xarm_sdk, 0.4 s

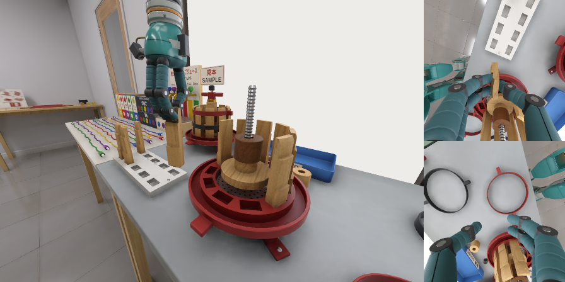R 386 -144 214, 0 0 -100, -82 57 0, 44, tips 0 -31 145, 12 30 146, -12 30 147. L 422 253 208, -2 1 -100, 100 8 -2, 4, tips 0 12 145, 12 -9 147, -12 -10 146. Base. Head 27 20. Camera 191 42 251, 84 43 -34, 45 -89 0
right.set_servo_cartesian([386.5, -143.6, 213.8, -179.9, -0.1, -124.5])
right.set_gripper_position(298)
right.move_thumb(0.0, -31.0, 145.3)
right.move_index(11.5, 30.2, 146.3)
right.move_middle(-11.5, 30.5, 146.8)
left.set_servo_cartesian([421.5, 252.8, 207.8, -178.9, -0.4, 94.6])
left.set_gripper_position(30)
left.move_thumb(0.0, 12.0, 144.8)
left.move_index(11.5, -9.3, 146.6)
left.move_middle(-11.5, -9.7, 146.2)
base.move(0.0, 0.0, 0.0)
head.move(26.9, 19.8)

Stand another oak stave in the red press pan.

right.set_servo_cartesian([386.7, -143.6, 214.0, -179.8, -0.1, -124.5])
right.set_gripper_position(304)
right.move_thumb(0.0, -31.6, 145.1)
right.move_index(11.5, 31.1, 146.4)
right.move_middle(-11.5, 30.7, 147.0)
left.set_servo_cartesian([383.2, 153.1, 220.8, -178.2, -0.3, 104.3])
left.set_gripper_position(0)
left.move_thumb(0.0, -18.9, 125.3)
left.move_index(11.5, 15.9, 132.4)
left.move_middle(-11.5, 13.6, 133.2)
base.move(-0.2, -0.1, 0.0)
